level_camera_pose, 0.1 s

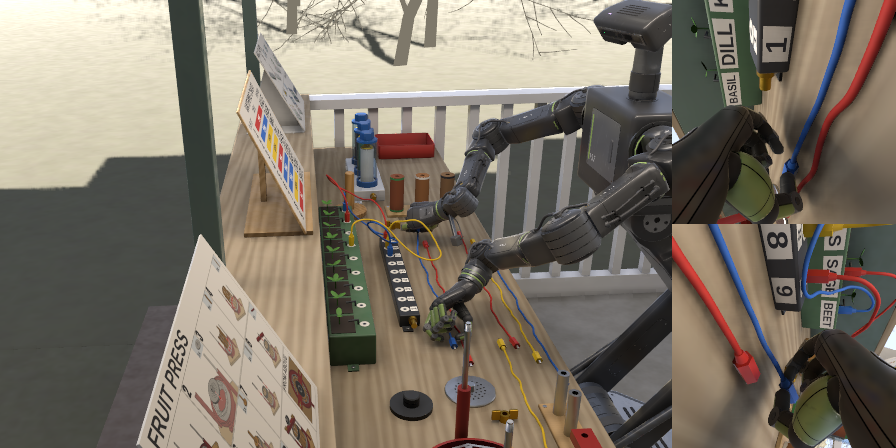R 224 863 1935, 0 67 74, -100 -1 1, 2, tips 18 35 105, 18 59 107, 7 46 62, -10 42 56, -22 42 50. L 237 876 1352, 3 68 -73, 100 0 4, 12, tips 17 -28 106, 17 -66 108, 7 -44 74, -10 -40 67, -21 -39 60. Base. Camera 886, -1 40 92, 100 2 0
R556716734500567574400499501002t500500500i500500500m500500500r500500500l500500500 L559719588503568427600500504012t500500500i500500500m500500500r500500500l500500500 B500500500

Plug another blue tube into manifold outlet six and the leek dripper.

R556716734500567574400499501000t500506497i501492496l501499500 L558720588503568427600500504012
